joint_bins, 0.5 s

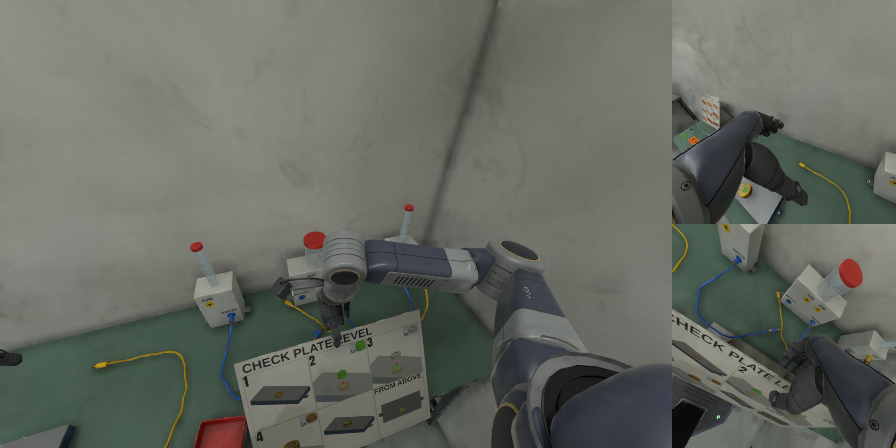R joints 38 77 -83 114 69 -98 73, 375 -100 274, -42 0 -91, 91 -1 -42, 41, tips 15 19 124, 21 75 125, 4 75 125, -12 76 122, -28 78 109. L joints 84 55 -48 124 39 -93 57, 440 421 421, 47 -12 -87, -62 -75 -23, 96, tips 15 12 123, 21 -106 124, 4 -106 125, -13 -107 122, -28 -104 102. Torso joints 697. Base. Camera 116 -25 772, 76 -24 -61, -30 -95 0

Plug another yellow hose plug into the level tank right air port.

132 118 114 133 114 135 131 110 128 128 128 128 128 128 128 128 128 128 128 128 128 128 128 128 128 128 128 128 128 128 255 128 128 128 128 128 128 128 128 128 128 128 128 128 128 128 128 128 128 128
